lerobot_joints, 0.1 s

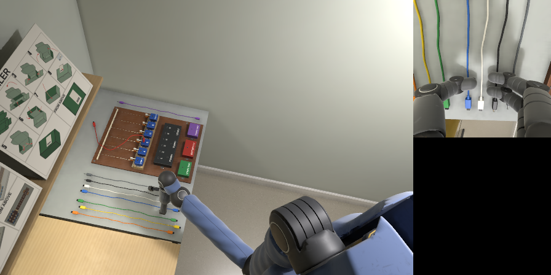R joints -4 -4 65 110 8 -105 53, 252 -702 4, -1 0 -100, -59 -81 0, 19, tips 0 -21 158, 15 20 160, -15 20 160. Torso joints 933. Base. Camera 505 -137 1557, -32 -45 -83, -90 42 12
{"j1.pos": -4.2, "j2.pos": -3.5, "j3.pos": 64.9, "j4.pos": 109.5, "j5.pos": 8.2, "j6.pos": -104.9, "j7.pos": 53.3, "grip.pos": 12, "thumb_x.pos": 0.0, "thumb_y.pos": -21.4, "thumb_z.pos": 158.4, "index_x.pos": 15.2, "index_y.pos": 20.1, "index_z.pos": 160.0, "middle_x.pos": -15.2, "middle_y.pos": 19.9, "middle_z.pos": 160.0, "t1.pos": 933.0, "forward.pos": 0.0, "left.pos": 0.0, "turn_left.pos": 0.0}

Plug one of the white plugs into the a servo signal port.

{"j1.pos": -4.2, "j2.pos": -3.5, "j3.pos": 64.9, "j4.pos": 109.5, "j5.pos": 8.2, "j6.pos": -104.9, "j7.pos": 53.3, "grip.pos": 13, "thumb_x.pos": 0.0, "thumb_y.pos": -21.7, "thumb_z.pos": 158.7, "index_x.pos": 15.2, "index_y.pos": 20.3, "index_z.pos": 160.2, "middle_x.pos": -15.2, "middle_y.pos": 20.5, "middle_z.pos": 160.0, "t1.pos": 932.9, "forward.pos": 0.0, "left.pos": 0.0, "turn_left.pos": 0.0}
